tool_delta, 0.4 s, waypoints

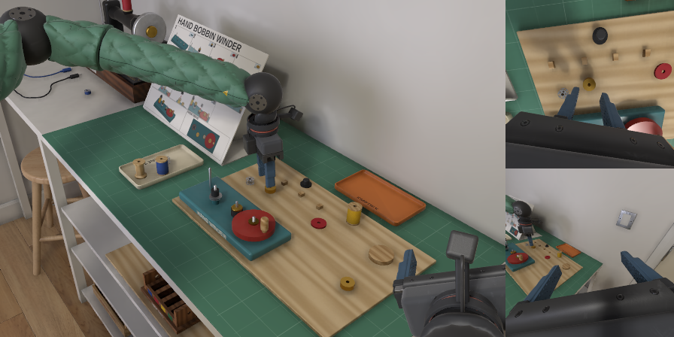R 250 416 457, 34 17 92, 87 -43 -25, 110. L 35 659 982, 7 100 2, 31 -1 -95, 39. Camera 716, 0 54 84, 100 -1 0

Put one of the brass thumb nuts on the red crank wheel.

R500500499500500500500 L511498517501492504500
